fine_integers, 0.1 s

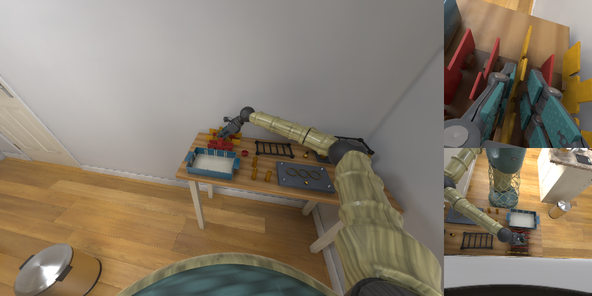R 922 -126 65, 24 61 -75, 93 -37 -1, 18. Camera 134 -13 641, 75 -11 -65, -15 -99 0
92214,-12581,6536,-21665,-14684,-8074,1822

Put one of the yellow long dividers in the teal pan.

92221,-12619,6533,-21665,-14701,-8106,31
